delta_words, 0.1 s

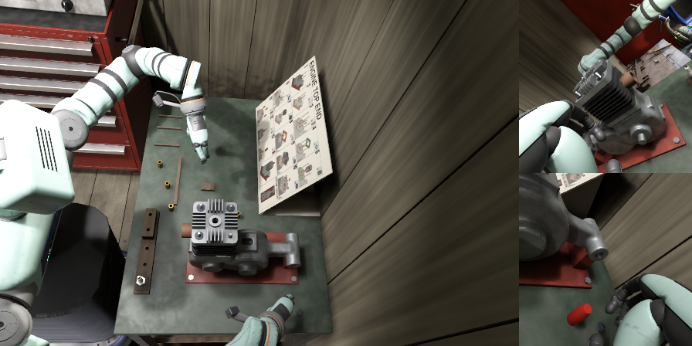R 168 944 176, 4 100 7, 75 -7 66, 17, tips 14 19 91, 14 60 92, 6 36 62. L -50 793 519, 8 98 -19, -39 21 90, 15, tips 14 -20 90, 14 -58 91, 6 -36 62. Base. Camera 1797, 11 85 52, 99 -13 0

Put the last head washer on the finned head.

R right 45 down 32 away 6 tipnear 2 cw 6 close 1t500500500i500500500m500500500 L right 0 tipaway 0 open 1t500500500i500500500m500499500 B500500500
